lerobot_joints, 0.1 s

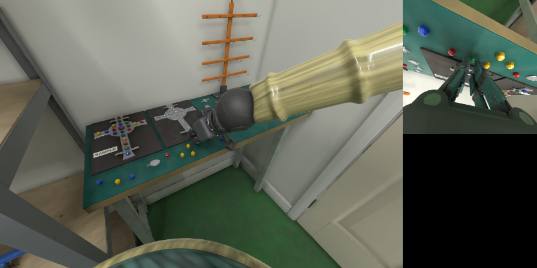R joints 142 12 68 130 84 26 -115, 448 259 35, 26 61 -75, -92 39 0, 11. Torso joints 260. Camera 123 44 368, 66 39 -64, 51 -86 0
{"j1.pos": 142.0, "j2.pos": 11.7, "j3.pos": 68.3, "j4.pos": 130.1, "j5.pos": 84.4, "j6.pos": 25.6, "j7.pos": -115.2, "grip.pos": 10, "t1.pos": 260.2}

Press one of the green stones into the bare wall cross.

{"j1.pos": 142.7, "j2.pos": 12.6, "j3.pos": 68.6, "j4.pos": 130.3, "j5.pos": 86.6, "j6.pos": 25.6, "j7.pos": -117.0, "grip.pos": 0, "t1.pos": 260.2}
